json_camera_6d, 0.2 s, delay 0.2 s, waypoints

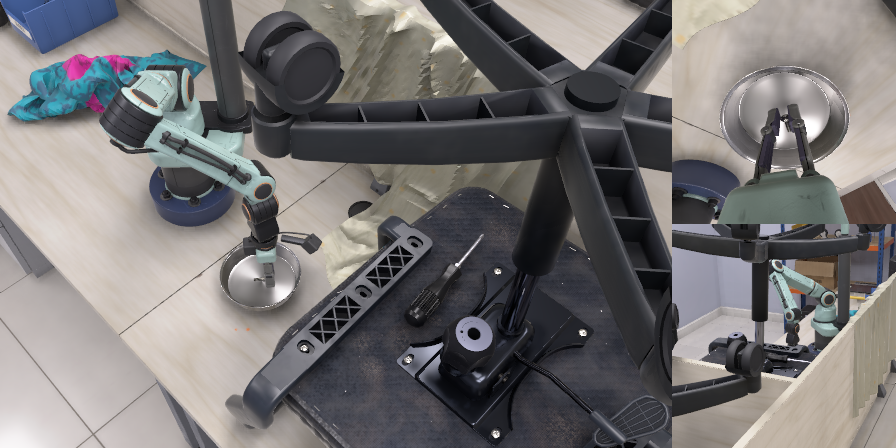R -122 94 1241, 0 61 79, 9 79 -61, 11. Camera 1828, 0 -61 -79
{"arm": {"position": [-0.122, 0.094, 1.241], "rotation": [0.996, -0.071, 0.058, 0.092, 0.789, -0.607], "gripper": 0.011}}

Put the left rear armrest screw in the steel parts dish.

{"arm": {"position": [-0.122, 0.097, 1.245], "rotation": [0.996, -0.070, 0.058, 0.091, 0.789, -0.607], "gripper": 0.007}}
